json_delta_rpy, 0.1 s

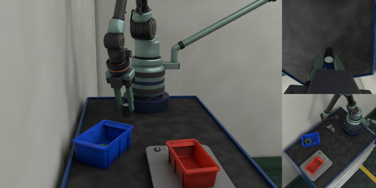R 162 -83 57, -29 15 -94, -47 -88 0, 27. Camera 1042 -117 381, -95 9 -30, 9 100 1

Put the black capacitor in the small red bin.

{"arm": {"position": {"x": 20.0, "y": -1.8, "z": 10.6}, "rotation": {"roll": 0.3, "pitch": 1.3, "yaw": 2.3}, "grip": 0.01}}
